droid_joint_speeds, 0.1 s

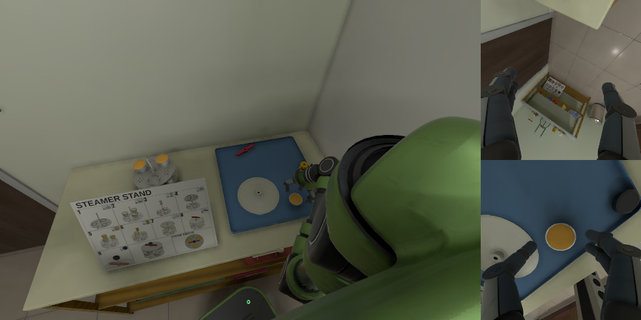R joints 59 -4 115 41 -103 106, 323 -481 73, 0 0 -100, -88 -47 0, 75, tips 0 -47 145, 12 45 147, -12 45 147. L joints 35 20 96 -25 -110 -44, 531 583 149, 50 31 -81, -87 19 -46, 126, tips 0 75 145, 12 -74 147, -12 -74 147. Torso joints 689. Base. Head -33 51. Camera 96 -41 849, 52 -34 -78, -54 -84 0

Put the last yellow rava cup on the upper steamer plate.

[-0.03, -0.04, -0.05, -0.02, 0.09, -0.04, 0.43, 0.000, 0.031, 0.000, 0.000, -0.024, 0.000, 0.000, -0.027, 0.000, 0.00, 0.00, 0.00, 0.00, 0.00, 0.00, 0.00, 0.000, 0.000, 0.000, 0.000, 0.000, 0.000, 0.000, 0.000, 0.000, 0.000, 0.000, 0.000, 0.00, 0.00, 0.00]
